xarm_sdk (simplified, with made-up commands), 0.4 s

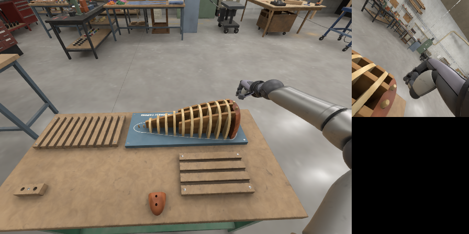R 678 -321 230, 33 9 -94, 94 -1 33, 0, tips 18 37 68, 15 38 104, 5 37 63, -8 34 55. Base. Camera 131 -5 652, 69 -2 -72, -3 -100 0
arm.set_servo_cartesian([677.6, -320.9, 230.3, 160.5, -5.2, 91.1])
arm.set_gripper_position(0)
arm.move_thumb(17.9, 36.5, 67.6)
arm.move_index(15.2, 37.6, 103.8)
arm.move_middle(5.1, 36.7, 62.5)
arm.move_ring(-8.4, 34.1, 55.3)
base.move(0.0, 0.0, 0.0)

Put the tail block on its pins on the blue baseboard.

arm.set_servo_cartesian([662.8, -320.1, 225.2, 160.5, -3.8, 94.8])
arm.move_thumb(18.7, 37.7, 67.9)
arm.move_index(14.2, 38.9, 104.5)
arm.move_middle(5.2, 36.6, 62.8)
arm.move_ring(-8.3, 34.1, 55.2)
base.move(0.0, 0.1, 0.0)
